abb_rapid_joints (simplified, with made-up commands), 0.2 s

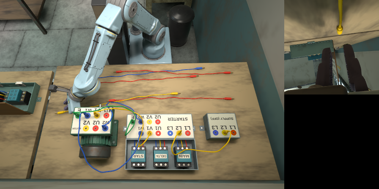R joints 127 29 6 93 -76 43 -102, -364 -473 53, -72 -18 -67, 25 -97 -1, 17. Torso joints 291. Base. Camera 13 -753 779, -3 40 -92, 100 -1 -4
MoveAbsJ [127.2,28.7,6.0,93.5,-75.9,43.4,-102.0], v10, fine, tool0;
g_MoveTo 17.3;
Set_torso [290.8];
Set_base [0.0,0.0,0.0];

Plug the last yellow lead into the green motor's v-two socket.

MoveAbsJ [127.7,28.9,6.1,92.8,-75.7,42.6,-102.7], v30, fine, tool0;
g_MoveTo 20.6;
